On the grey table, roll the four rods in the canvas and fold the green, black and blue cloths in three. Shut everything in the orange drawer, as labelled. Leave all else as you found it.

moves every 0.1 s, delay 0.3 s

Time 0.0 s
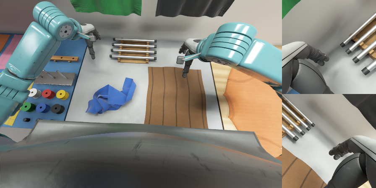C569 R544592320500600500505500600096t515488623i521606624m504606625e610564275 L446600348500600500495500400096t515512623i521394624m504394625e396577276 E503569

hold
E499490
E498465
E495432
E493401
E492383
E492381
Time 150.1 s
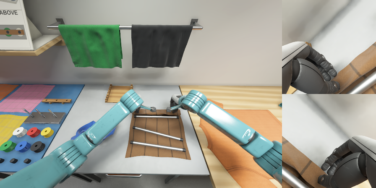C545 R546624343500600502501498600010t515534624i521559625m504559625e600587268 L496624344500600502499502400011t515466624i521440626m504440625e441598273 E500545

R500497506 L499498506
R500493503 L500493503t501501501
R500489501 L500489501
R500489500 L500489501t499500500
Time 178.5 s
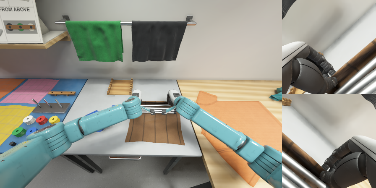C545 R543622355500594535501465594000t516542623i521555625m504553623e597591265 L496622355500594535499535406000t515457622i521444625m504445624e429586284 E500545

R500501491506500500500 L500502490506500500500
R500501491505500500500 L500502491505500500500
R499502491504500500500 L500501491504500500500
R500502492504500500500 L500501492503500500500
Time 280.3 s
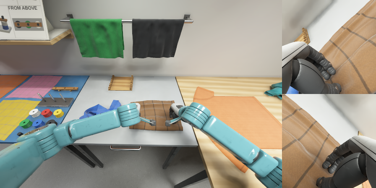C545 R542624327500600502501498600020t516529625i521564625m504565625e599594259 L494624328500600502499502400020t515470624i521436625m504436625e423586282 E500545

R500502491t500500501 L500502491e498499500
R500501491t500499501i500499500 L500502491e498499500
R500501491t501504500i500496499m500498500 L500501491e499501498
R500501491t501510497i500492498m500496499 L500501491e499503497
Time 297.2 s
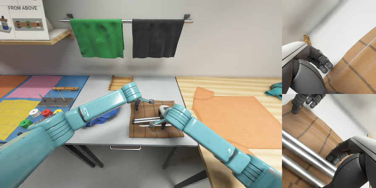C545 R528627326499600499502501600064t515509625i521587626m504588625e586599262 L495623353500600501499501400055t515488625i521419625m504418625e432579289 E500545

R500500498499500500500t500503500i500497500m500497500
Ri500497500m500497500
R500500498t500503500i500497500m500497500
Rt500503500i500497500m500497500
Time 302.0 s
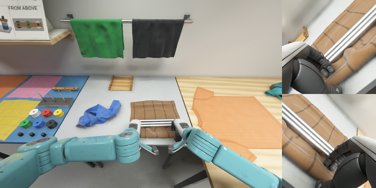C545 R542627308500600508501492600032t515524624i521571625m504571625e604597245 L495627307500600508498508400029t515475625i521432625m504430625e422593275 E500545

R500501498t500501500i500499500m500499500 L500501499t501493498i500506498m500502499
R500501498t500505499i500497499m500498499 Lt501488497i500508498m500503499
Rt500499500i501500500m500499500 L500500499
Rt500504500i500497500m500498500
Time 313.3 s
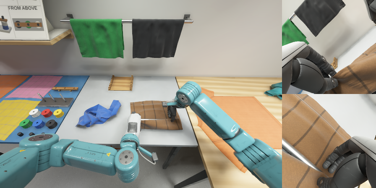C545 R541625329500594466502534594018t515531624i521564625m504565625e589591272 L495613318501581558499558419000t514459624i521446625m504446624e421591277 E500545

R500500503494500501500t500500501i500500501
R501500503493500500500t500503500i500496500m500496500
R500500503492500500500t500503499i500497499m500498500
R499500502493500500500t500502500i500498500m500500501
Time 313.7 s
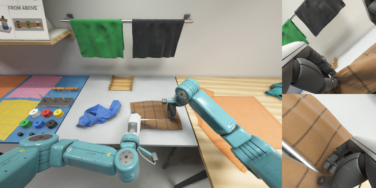C545 R541625330500591459502541591014t515533624i521561625m504562625e587590274 L495614318501581558499558419000t514459624i521446625m504446624e421591277 E500545

R500500501496500500500i500499500m500501500
Rt500504499i500497499m500498499
Rt500501500i500499500m500499500
Rt500505498i500497499m500498499
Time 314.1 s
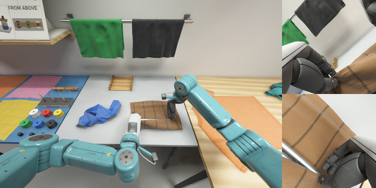C545 R541624331499586449501551586009t515535624i521559625m504560625e584588278 L495614318501581558499558419000t514459624i521446625m504446624e421591277 E500545

R500500500499500500500
Rt500501500i500500499m500500499
R500500501498500500500t500495501i500504501m500502501
R500500502497500500500t500492501i500506501m500503501
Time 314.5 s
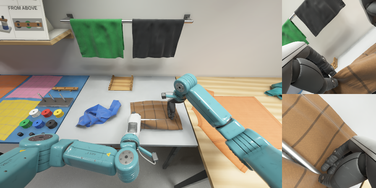C545 R541624331499586449501551586006t515537624i521557625m504560625e583588278 L495614318501581558499558419000t514459624i521446625m504446624e421591277 E500545

R500500501499500500500t500491501i500507501m500505501
R500500499504500500500t500492500i500507500m500506500
R500501497508500500500t500495500
R500501497510500500500
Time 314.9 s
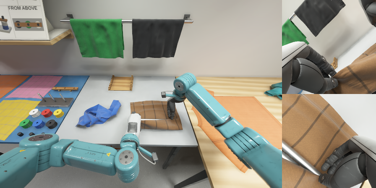C545 R541624331499584446501554584010t515535624i521559625m504561625e582587279 L495613318501581558499558419000t514459624i521446625m504446624e421591277 E500545

R500501498509500500500t500500501i500500501m500499500
R500502498508500500500i500499500m500499500e510503491
R500502498508500500500t500501500i500499500
R501501498508500500500
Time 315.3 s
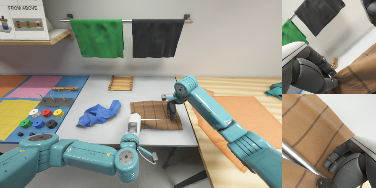C545 R541625331499589455501546589023t515528624i521566625m504566625e585589276 L495614318501581558499558419000t514459624i521446625m504446624e421591277 E500545

R500501499506500500500t500503499
R500501501501500500500t500506499i500497500m500499500
R500501502497500500500t500503500m500497500
R500501503495500500500t500502500i500498500m500499500
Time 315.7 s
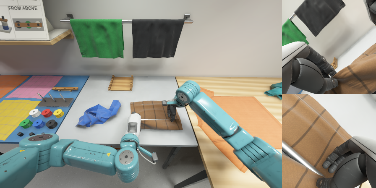C545 R541625331499594466501534594022t515529624i521565625m504565625e589591272 L495614318501581558499558419000t514459624i521446625m504446624e421591277 E500545

R500501503495500500500t500499500
R500501503494500500500
R500501503493500500500t500504499i500497499m500498500
R500501503493500500500t500503500i500497500m500496500
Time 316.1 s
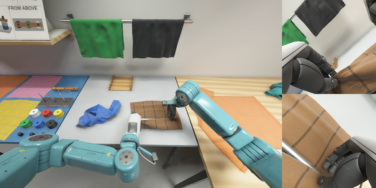C545 R541626331499593464501536593016t515532624i521562625m504563625e588590273 L495614318501581558499558419000t514459624i521446625m504446624e421591277 E500545

R500500503492500500500i500496500m500495500
R500500504490500500500t500502500m500495500
R500500503491500500500t500499500i500501500m500501500
R500500502495500500500t500504499i500498499m500499499
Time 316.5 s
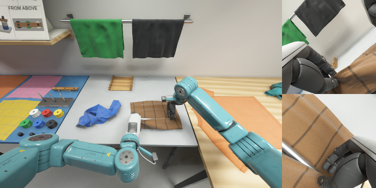C545 R541626332499589455501545589013t515533624i521560625m504562625e585588276 L495614318501581558499558419000t514459624i521446625m504446624e421591277 E500545

Rt500502500i500499500m500499500
hold
Rt501505498i500496499m500498499
Rt500501500i500498500m500497500
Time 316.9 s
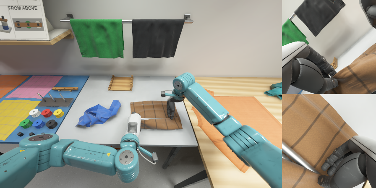C545 R541626333499583444501556583010t515534624i521559625m504560625e582586280 L495614318501581558499558419000t514459624i521446625m504446624e421591277 E500545

R500500499501500500500t500502501i500497501m500496501
R500500499502500500500i500498501m500497501
R500499499t500502501i500496500m500495500
R500499499501500500500t500505500i500494500m500494500
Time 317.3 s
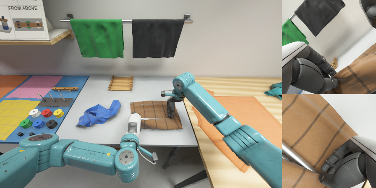C545 R541626333499583445501555583003t516538623i521556625m504556625e582586280 L495614318501581558499558419000t514459624i521446625m504446624e421591277 E500545

R500499499502500500500t500505500i500495500
Rt500506500i500495499m500495500
R500499499501500500500t500506500
R500499499501500500500t500507499i500496499
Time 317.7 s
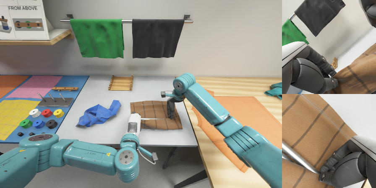C545 R541625333499585447501553585000t515540625i521552626m504550626e582586280 L495614318501581558499558419000t514459624i521446625m504446624e421591277 E500545

R500500500501500500500t501509497i499495498m500497498
R500500500t501517494i499490496m501495497
Rt502521492i498486494m501494496
R500499500
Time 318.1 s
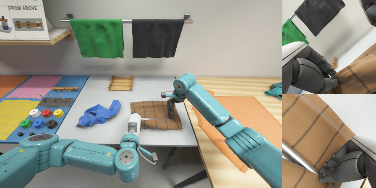C545 R541625332499586448501552586000t515541626i522550626m504548626e583587279 L495614318501581558499558419000t514459624i521446625m504446624e421591277 E500545

hold
R500499500501500500500
R500498499502500500500
R500496498503500500500
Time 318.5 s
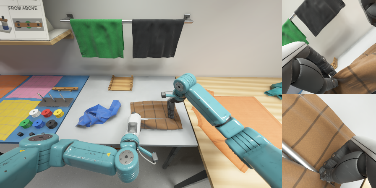C545 R541625332499586449501551586000t515543625i522550625m505546625e583587279 L495614318501581558499558419000t514459624i521446625m504446624e421591277 E500545

R500494497505500500500
R500494496506500500500
R500494496506500500500
R500494497505500500500
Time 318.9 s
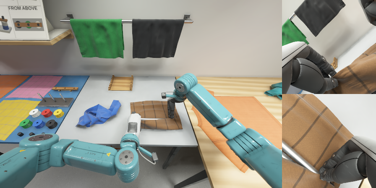C545 R541623332499588452501548588000t515543625i522550625m505546625e584587278 L495614318501581558499558419000t514459624i521446625m504446624e421591277 E500545

R500494497505500500500
R500495497505500500500
R500497498t500500499i499501500m500504501
hold
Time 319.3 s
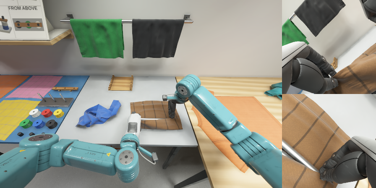C545 R541621331499592460501540592000t515543625i522550625m505546625e587588276 L495614318501581558499558419000t514459624i521446625m504446624e421591277 E500545

hold
Rt501506498i499495498m500500499
Rt501504499i500496499
Rt501505499
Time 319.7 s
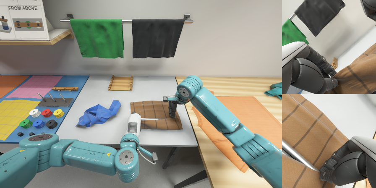C545 R541620330499593463501537593000t515542625i521552626m505549625e588589274 L495614318501581558499558419000t514459624i521446625m504446624e421591277 E500545

hold
Rt500504499m499500500
Rt500503499i499497499
Rt500502499i500498499
hold
Rm501500500
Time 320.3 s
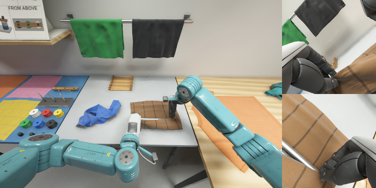C545 R541620330499593463501537593000t515542625i522552626m504549625e588589275 L495614318501581558499558419000t514459624i521446625m504446624e421591277 E500545

hold
Rt501503499i500501500
hold
hold
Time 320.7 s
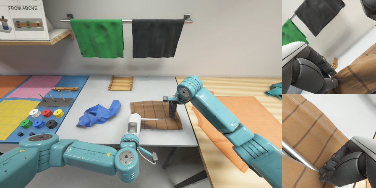C545 R541620330499593463501537593000t514541625i521549625m504549625e588589275 L495614318501581558499558419000t514459624i521446625m504446624e421591277 E500545

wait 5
Ri500502500
hold
Rt500503498
R499500500i501502500
R497498498502500500500t500500499i501505501m500504501
R494496496504500500500t500491500i501514502m500510501
R492496495504500500500t500484500i501520501m500514500
R491495495504500500500t501485500i500519501m500514500
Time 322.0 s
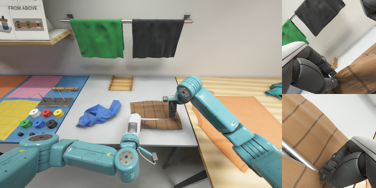C545 R541620330499593463501537593000t514540624i521549625m505549625e588589275 L495614318501581558499558419000t514459624i521446625m504446624e421591277 E500545

R491495495504500500500i500514499m500511500
R491495494504500500500t501503500i499499498m499500500
R489498496503500500500t500499500i500500499m500502500
R487501498i500501499m500503500
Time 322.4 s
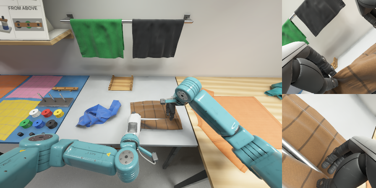C545 R537618328499595469501531595025t514525624i522567627m504565625e588590274 L495614318501581558499558419000t514459624i521446625m504446624e421591277 E500545

R485502498
R485502498t500499500i499502500
R485502498i499500500
R485502499
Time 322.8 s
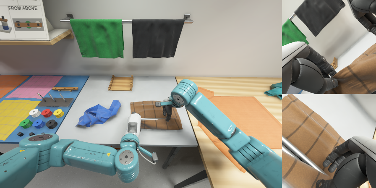C545 R532617327499596473502527596029t515524624i522569626m504568625e586591273 L495614318501581558499558419000t514459624i521446625m504446624e421591277 E500545

R490504499
R496507498
R499508498499500500500
R500508499t501501500i500498500m500498500
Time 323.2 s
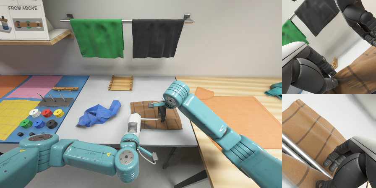C545 R526618326499596473501527596031t515524624i521570626m504570625e581592275 L495614318501581558499558419000t514459624i521446625m504446624e421591277 E500545

R500505499t501502500m500499500
R501503498t501500500m500499500
Rt500504500i500496500m500496500
R500501498501500500500t500503500i500497500m500499500
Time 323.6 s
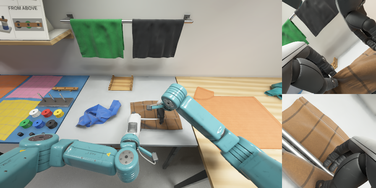C545 R525621326499596472501528596030t515524624i521569626m504569625e580593274 L495614318501581558499558419000t514459624i521446625m504446624e421591277 E500545

Rt499500500i500498500m500499500
R500500498501500500500t500504500i500495500m500495500
R500500498502500500500i500494500m500495500
R500501498502500500500t500505500i500494500m500495500
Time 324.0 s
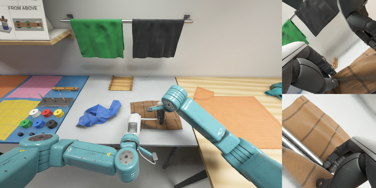C545 R525622325500596472501528596023t515528624i521565626m504567625e580593273 L495614318501581558499558419000t514459624i521446625m504446624e421591277 E500545

R500501498503500500500t500504500i500495500m500495500
R500501498503500500500t500503500i500495500m500495500
Rt500504500i500494500m500495500
Rt500504500i500494500m500495500
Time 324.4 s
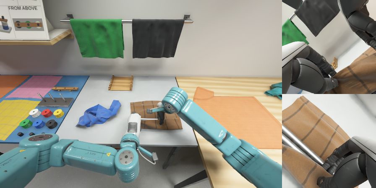C545 R525622324500597475501525597014t515531624i521559626m504562625e581594272 L495614318501581558499558419000t514459624i521446625m504446624e421591277 E500545

Rt500504500i500493499m500495500
Rt500504500i500493498m500494499
Rt500504500m500494499
Rt500505500m500495500
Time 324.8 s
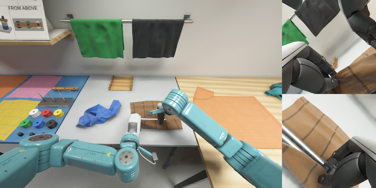C545 R525622324499597477501523597004t515536624i521553626m504555626e582595271 L495614318501581558499558419000t514459624i521446625m504446624e421591277 E500545

Rt500502500m500495500
Rt500507498m500498499
Rt501514495i499491497m500496497
Rt502520493i499487495m500495496
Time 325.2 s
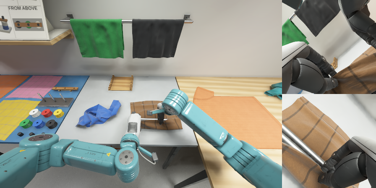C545 R525622324500597477501523597000t515536625i521551625m504550626e582595271 L495614318501581558499558419000t514459624i521446625m504446624e421591277 E500545

hold
R500499499501500500500m501495498 Lt503486495i499510496m500502499
R500496498i496489495 Lt503485495
R500494497502500500500 L500499501
